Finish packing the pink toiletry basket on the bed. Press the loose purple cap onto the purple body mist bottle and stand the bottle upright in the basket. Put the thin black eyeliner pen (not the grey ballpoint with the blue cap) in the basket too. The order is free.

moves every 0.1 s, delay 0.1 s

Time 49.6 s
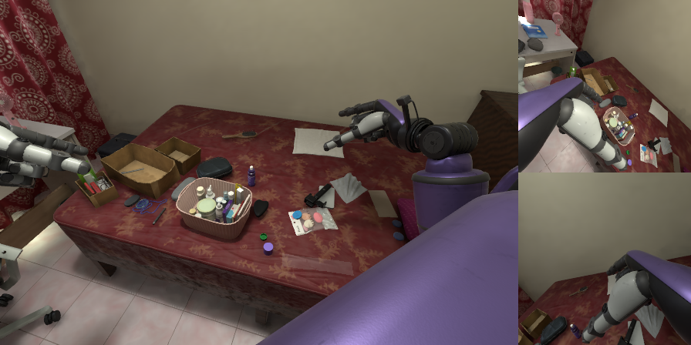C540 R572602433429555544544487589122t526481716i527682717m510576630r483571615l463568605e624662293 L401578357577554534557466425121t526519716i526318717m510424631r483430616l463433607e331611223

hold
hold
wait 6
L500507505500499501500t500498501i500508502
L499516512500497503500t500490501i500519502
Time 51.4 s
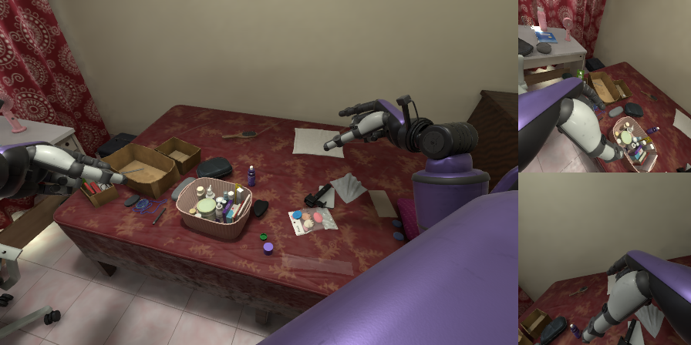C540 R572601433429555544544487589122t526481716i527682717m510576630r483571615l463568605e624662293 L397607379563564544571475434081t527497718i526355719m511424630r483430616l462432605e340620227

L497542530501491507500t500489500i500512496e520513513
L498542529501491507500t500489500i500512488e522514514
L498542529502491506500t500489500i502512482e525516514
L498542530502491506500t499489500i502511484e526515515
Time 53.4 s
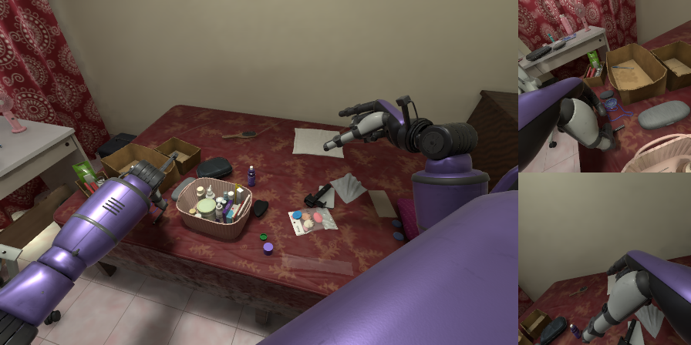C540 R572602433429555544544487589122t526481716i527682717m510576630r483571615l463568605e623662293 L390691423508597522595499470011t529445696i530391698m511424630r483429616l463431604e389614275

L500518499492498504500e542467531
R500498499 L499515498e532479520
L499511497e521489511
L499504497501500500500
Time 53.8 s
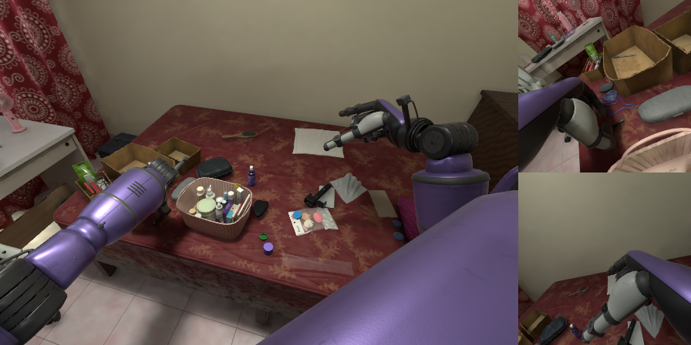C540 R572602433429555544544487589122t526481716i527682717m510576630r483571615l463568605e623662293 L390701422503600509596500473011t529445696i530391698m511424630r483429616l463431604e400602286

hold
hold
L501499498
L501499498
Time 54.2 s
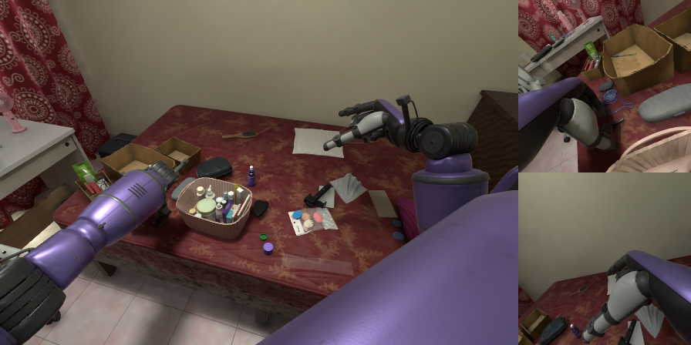C540 R572601433429555544544487589122t526481716i527682717m510576630r483571615l463568605e623662293 L390702422503600509596500474011t529445696i530391698m511424630r483429616l463431604e400602286

hold
hold
hold
hold
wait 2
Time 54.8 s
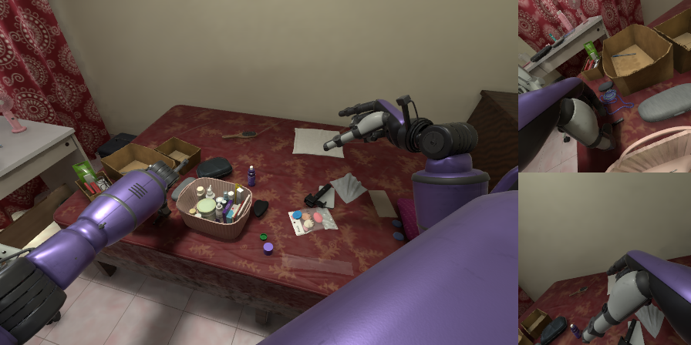C540 R572602433429555544544487589122t526481716i527682717m510576630r483571615l463568605e623662293 L390702422503600509596500474011t529445696i530391698m511424630r483429616l463431604e400602286

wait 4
L501499497
L501501497
L502502497500499500500e521492508
L502503497e521490509
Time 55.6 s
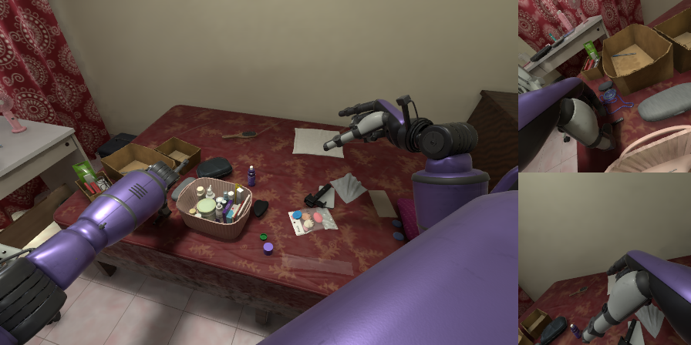C540 R572601433429555544544487589122t526481716i527682717m510576630r483571615l463568605e623662293 L390703422503600509596500474011t529445696i530391698m511424630r483429616l463431604e400602286

L502502497e520491509
L501501496500499500500e521491509
L501501497e523492508
L501502497e523492509
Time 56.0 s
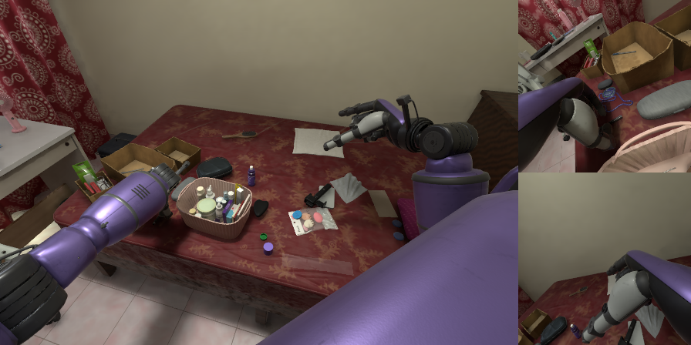C540 R572601433429555544544487589122t526481716i527682717m510576630r483571615l463568605e624662293 L391705422502600510597500475011t529445696i530391698m511424630r483429616l463431604e401601287

L501503497e524493508
L501503497e525495506
L501502496
L502502496
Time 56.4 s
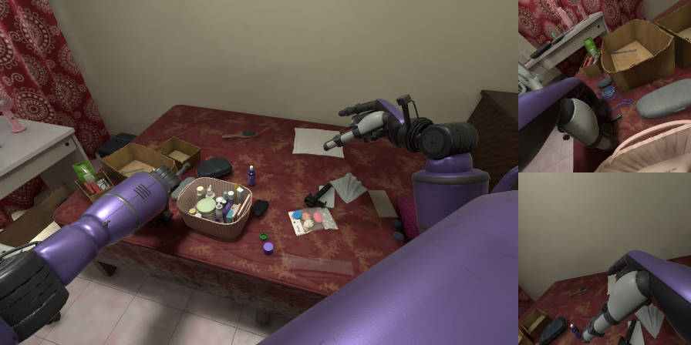C540 R572601433429555544544487589122t526481716i527682717m510576630r483571615l463568605e624662293 L391707422502600509597500475011t529445696i530391698m511424630r483429616l463431604e402600288

L501503496
L501504496
L500503496
L501505496
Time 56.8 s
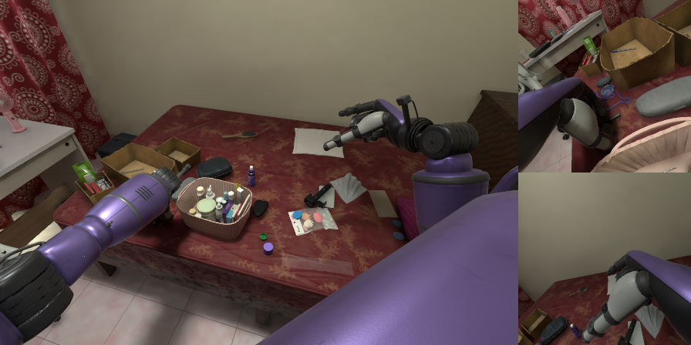C540 R572601433429555544544487589122t526481716i527682717m510576630r483571615l463568605e623662293 L391709422502600509597500475011t529445696i530391698m511424630r483429616l463431604e403600288

L501498497
L501497496i500501501m500499499
R500499499 Lt501497499i500504499m500499496r500500496l500500497
Lt501494498i501506498m500501494r500500495l501500495
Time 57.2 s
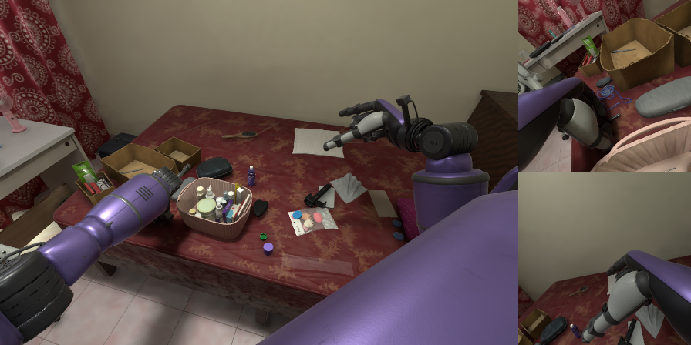C540 R572602433429555544544487589122t526481716i527682717m510576630r483571615l463568605e624662293 L391709422502600510597500475011t529445696i530391698m511424630r483429616l463431604e403600288

Lt501494498i501506498m500500494r500500495l501499496
Lm500500494r500500495l501499496
Lt500505502i499494502m500500504r499500504l500501503
Lt499506502m500500504r499500504l500501503
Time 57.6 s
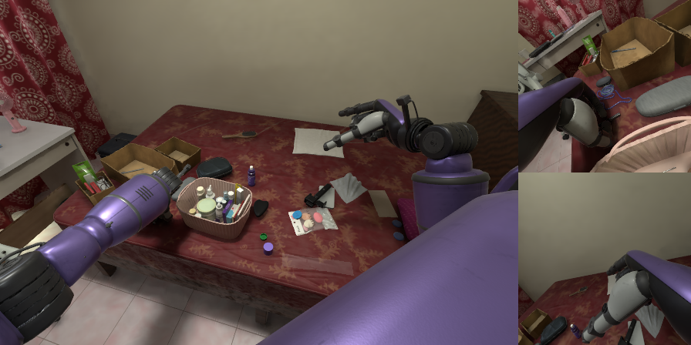C540 R572601433429555544544487589122t526481716i527682717m510576630r483571615l463568605e623662293 L391709422502600509597500475001t530439694i531398696m511424622r483429609l463430599e404600288

Lm500498506r500500504
Lt500495500i500503501m500499504r500500503l500500503
Lt500492500
Li500505500
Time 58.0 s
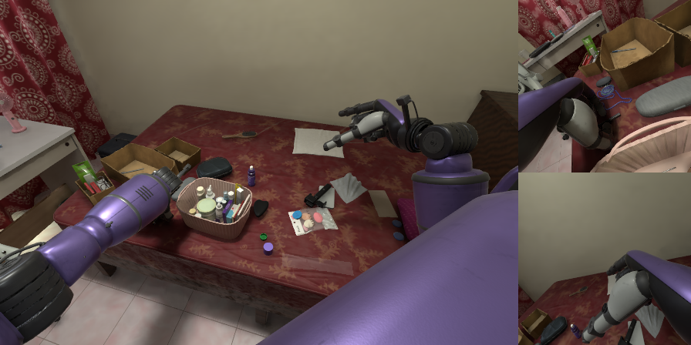C540 R572601433429555544544487589122t526481716i527682717m510576630r483571615l463568605e623662293 L391709422502600509597500475009t529443696i530392698m511423628r483430614l463431603e403600288

Li500505500
Li500505500l501500500
Lt500499500i501505500
Lt500498500i501505500
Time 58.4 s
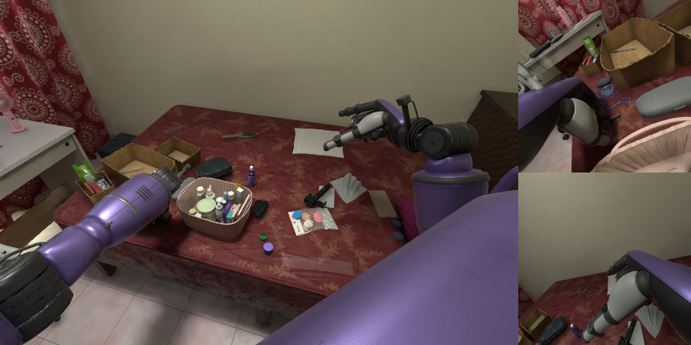C540 R572601433429555544544487589122t526481716i527682717m510576630r483571615l463568605e623662293 L391709422502600509597500475000t529436696i531398698m511424630r483430616l462432605e403600288

Lt500497500i501505500
Lt500502500i500505500
Li500505500
Lt500499500i500501500
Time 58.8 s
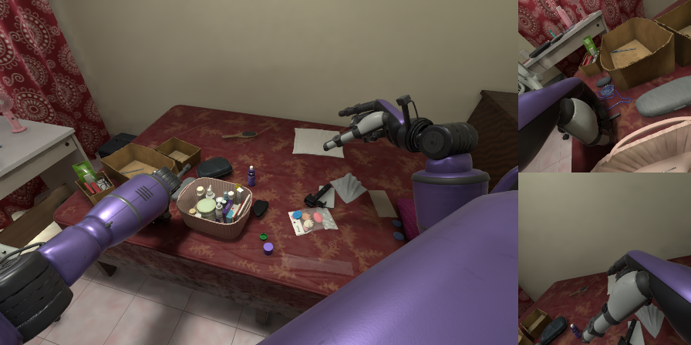C540 R572601433429555544544487589122t526481716i527682717m510576630r483571615l463568605e623662293 L391709422502600509597500475000t529435696i532404698m511424630r483430616l463432605e403600288

L501499497t500495499i500502499m500500498r500500497l500500498
Lt500493498i500503498m500501494r500500495l501500495
Lt500496499i500502499r500500495
L500498496m500500494r500500495l501499496
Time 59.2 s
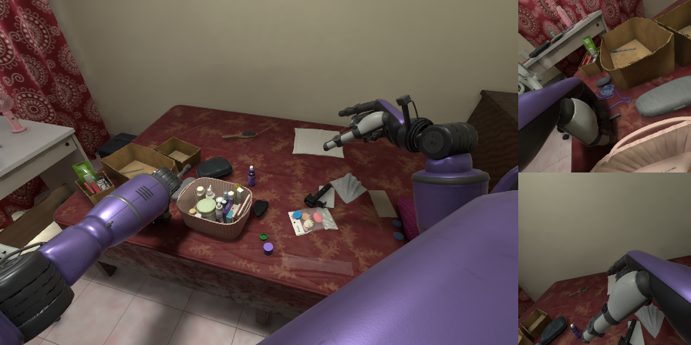C540 R572601433429555544544487589122t526481716i527682717m510576630r483571615l463568605e623662293 L391709422503600509597500475000t529434695i532406697m511424627r483430613l463431602e404600288

Lm500500495r500499496l500499496
Lt501496499i501503499m499499496r500499496
hold
Li500503499r499498498l501499499
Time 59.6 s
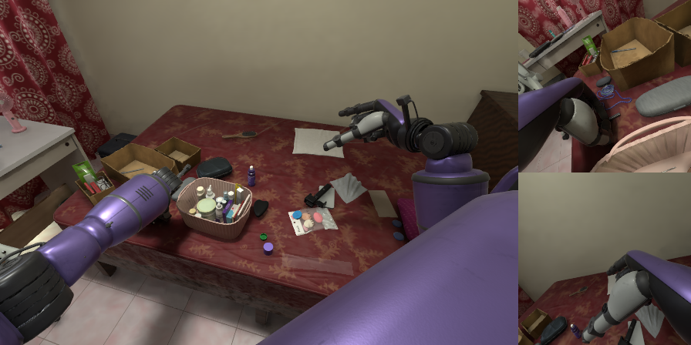C540 R572601433429555544544487589122t526481716i527682717m510576630r483571615l463568605e623662293 L391709422502600509597500475000t529434696i532406697m511424620r483429607l462430597e403600288

hold
hold
hold
hold
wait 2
